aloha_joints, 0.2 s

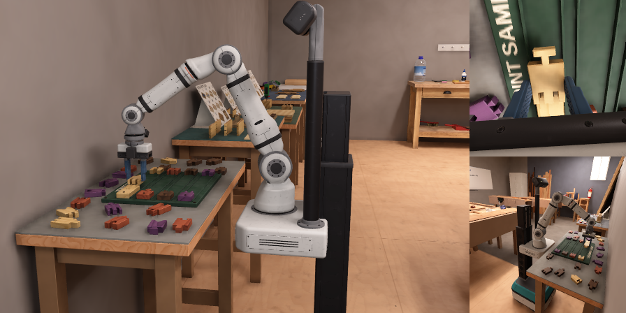R joints -11 19 107 0 54 101, 539 96 55, 0 0 -100, -100 -1 0, 43. Torso joints 388. Base. Camera -129 1768 505, 18 -96 -21, -98 -18 0
[-0.199, 0.334, 1.861, -0.002, 0.948, 1.758, 0.39, 0.388, 0.000, 0.000, 0.000]

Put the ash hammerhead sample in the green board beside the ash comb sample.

[-0.199, 0.341, 1.868, -0.002, 0.933, 1.758, 0.31, 0.388, 0.000, 0.000, 0.000]
